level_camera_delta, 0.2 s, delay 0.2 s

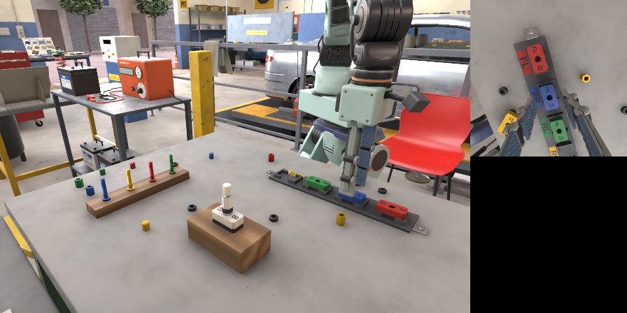R 229 266 504, 0 100 -1, -69 0 -72, 46. Base. Camera 1201, 0 39 92, 100 1 0

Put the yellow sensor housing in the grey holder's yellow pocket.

R527477564500554500500
